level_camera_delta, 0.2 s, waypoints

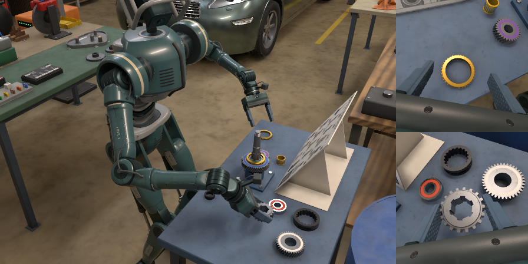R 196 874 901, 70 70 14, 20 -1 -98, 65. L 272 893 1473, 29 73 -61, -90 -1 -44, 88. Base. Camera 1756, -1 54 84, 100 1 0

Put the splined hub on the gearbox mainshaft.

R500459534500498500489 L500500500 B500500500
